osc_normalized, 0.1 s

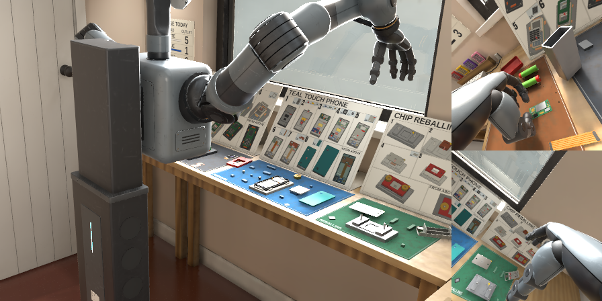R 466 -421 437, 1 0 -100, 100 0 1, 96, tips 17 -13 122, 29 106 123, 6 107 125, -18 107 121. L 451 657 32, 0 0 -100, -96 -29 0, 9, tips 17 -28 108, 25 -64 109, 6 -44 75, -13 -40 67. Base. Camera -720 -1128 667, 63 70 -32, 75 -66 3

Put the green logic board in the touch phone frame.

[0.000, 0.000, 0.000, 0.000, 0.000, 0.000, -1.00, 0.000, 0.000, 0.000, 0.000, 0.000, 0.000, 0.000, 0.000, 0.000, 0.000, 0.000, 0.000, 0.014, -0.003, -0.018, 0.010, -0.010, 0.003, 0.81, 0.000, 0.000, 0.000, 0.000, 0.000, 0.000, 0.000, 0.000, 0.000, 0.000, 0.000, 0.000, 0.000, 0.000, 0.000]
